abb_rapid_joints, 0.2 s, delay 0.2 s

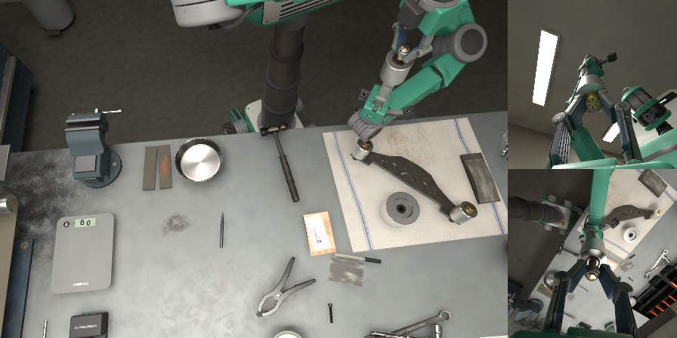R joints 131 12 83 86 131 92 -21, 421 -9 509, 0 6 -100, 100 8 1, 19. L joints 62 13 87 91 61 -95 62, 424 3 415, -1 -7 100, -60 80 5, 19. Torso joints 486. Base. Camera 685 -434 1010, -31 14 -94, 41 91 0
T_ROB_R: MoveAbsJ [131.4,11.9,83.3,85.5,130.7,92.2,-21.4], vmax, fine, tool0;
T_ROB_R: g_MoveTo 19.5;
T_ROB_L: MoveAbsJ [61.9,12.9,86.9,90.6,61.0,-94.5,62.4], vmax, fine, tool0;
T_ROB_L: g_MoveTo 19.5;
Set_torso [485.6];
Set_base [0.0,0.0,0.0];

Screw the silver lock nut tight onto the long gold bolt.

T_ROB_R: MoveAbsJ [137.4,10.7,75.4,85.6,136.8,87.8,13.8], vmax, fine, tool0;
T_ROB_R: g_MoveTo 0.0;
T_ROB_L: MoveAbsJ [54.7,12.4,95.7,91.0,54.5,-88.3,13.9], vmax, fine, tool0;
T_ROB_L: g_MoveTo 0.5;
Set_base [-0.1,-0.2,0.0];
